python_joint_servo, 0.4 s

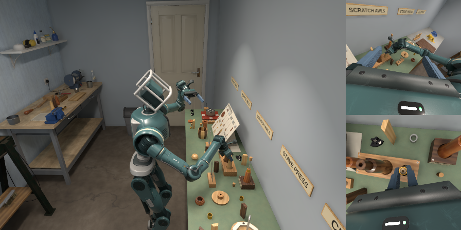R joints 57 16 -55 86 -141 83 32, 588 -37 124, 47 18 -86, 35 -94 -1, 19. L joints 61 53 -2 135 -80 81 27, 348 153 482, 53 -77 -35, -79 -60 12, 110. Torso joints 461. Base. Camera 254 -1254 1076, -5 89 -45, 100 4 -2
right.servo_j([0.989, 0.283, -0.965, 1.508, -2.466, 1.443, 0.563])
right.gripper.move(0.019)
left.servo_j([1.062, 0.926, -0.044, 2.349, -1.395, 1.411, 0.472])
left.gripper.move(0.110)
torso.move(0.461)
base.move(0.000, 0.000, 0.000)

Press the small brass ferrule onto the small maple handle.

right.servo_j([0.980, 0.284, -0.971, 1.504, -2.472, 1.433, 0.563])
right.gripper.move(0.000)
left.servo_j([1.060, 0.926, -0.043, 2.351, -1.396, 1.410, 0.472])
